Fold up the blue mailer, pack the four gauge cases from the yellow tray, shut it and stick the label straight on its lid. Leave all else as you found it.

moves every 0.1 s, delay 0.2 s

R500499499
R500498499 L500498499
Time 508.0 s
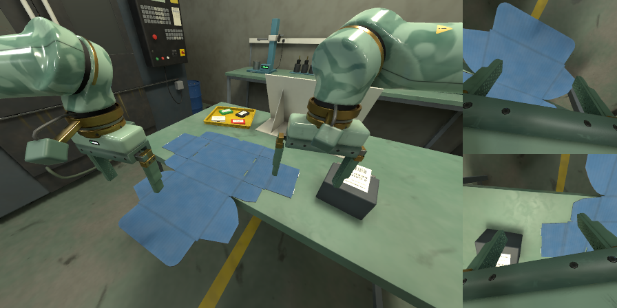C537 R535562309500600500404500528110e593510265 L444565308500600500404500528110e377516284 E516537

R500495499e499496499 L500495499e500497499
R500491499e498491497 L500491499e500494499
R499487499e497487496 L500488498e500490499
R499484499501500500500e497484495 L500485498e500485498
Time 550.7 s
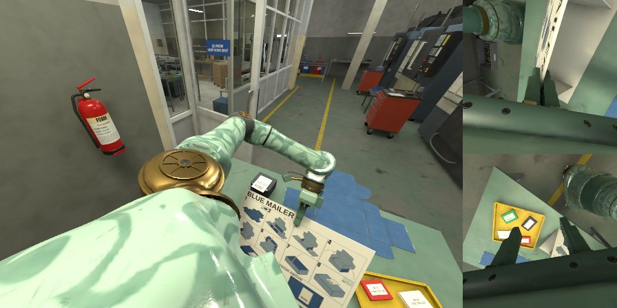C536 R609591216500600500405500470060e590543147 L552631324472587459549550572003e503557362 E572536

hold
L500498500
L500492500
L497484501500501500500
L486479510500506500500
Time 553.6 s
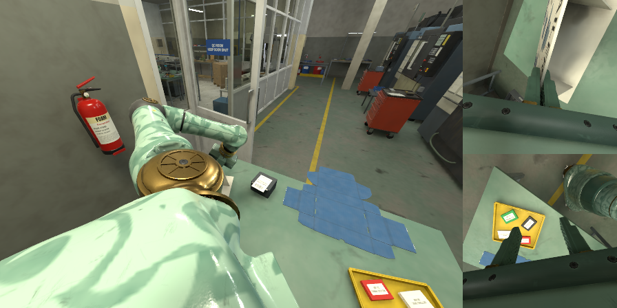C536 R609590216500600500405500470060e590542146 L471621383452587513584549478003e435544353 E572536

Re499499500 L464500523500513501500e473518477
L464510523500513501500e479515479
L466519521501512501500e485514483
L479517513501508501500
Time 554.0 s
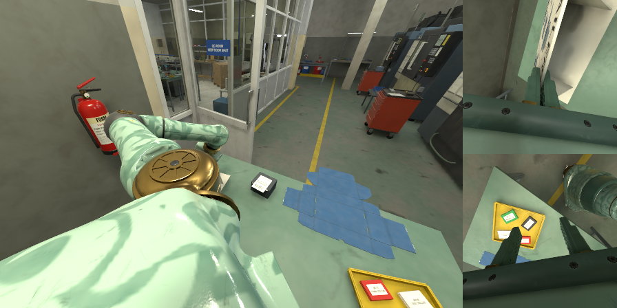C536 R609591216500600500405500470060e590542147 L456624393456587522578549461003e424551343 E572536

L493509504
L500505500
L501504499500499501537
hold
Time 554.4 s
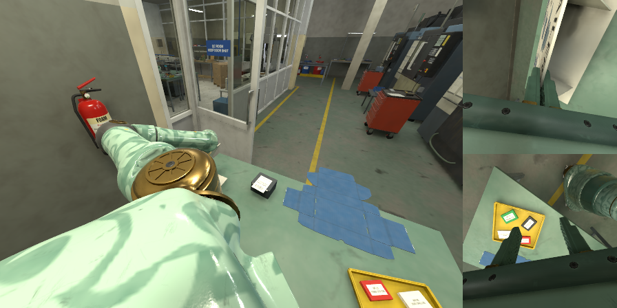C536 R609591216500600500405500470060e590543146 L450630397458587526575550456003e422554340 E572536

L500500500500500500500
L500500500
L501498499
L508486495
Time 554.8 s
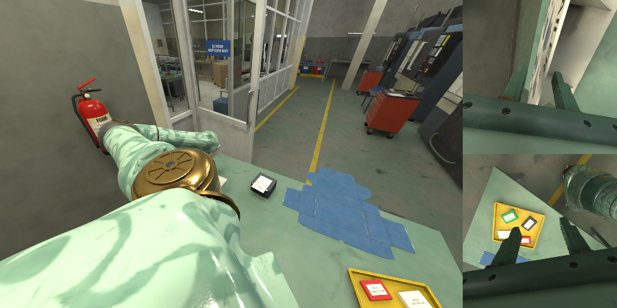C536 R609591216500600500405500470060e590543147 L451631397457587526575550456040e423554341 E572536

L514472491e499493500
L517467489e499490501
L516469490e500490502
L510480494
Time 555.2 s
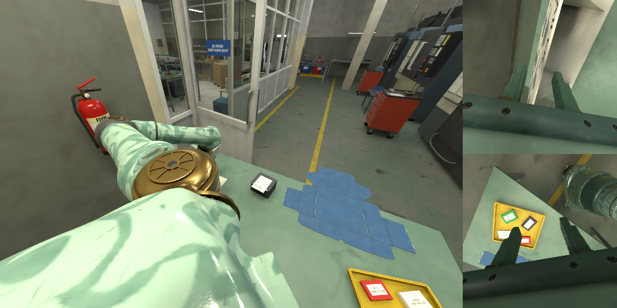C536 R609590216500600500405500470060e590542147 L455620394457587526575550456040e422550341 E572536

hold
L500499500
hold
L503499498
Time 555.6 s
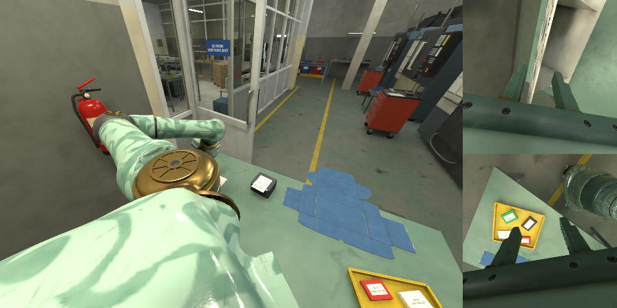C536 R609591216500600500405500470060e590542147 L458616392457587526575550456040e422549342 E572536

L518495487500497498500
L534490475499493495503
L542488470499491495500e516490516
L543488469499491495500e521494518
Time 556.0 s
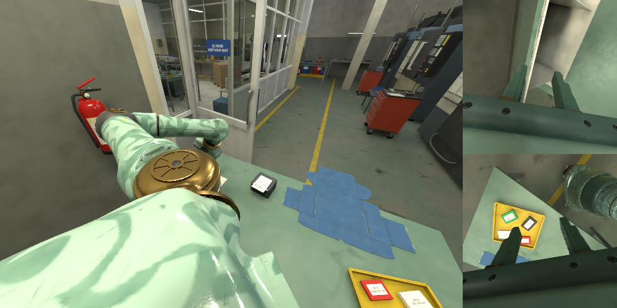C536 R609591216500600500405500470060e590542147 L466613387459588523578547460043e425546344 E572536

L543488469499492494500
L542488470499492494503
L542488469498491495500
L543487469498491495500
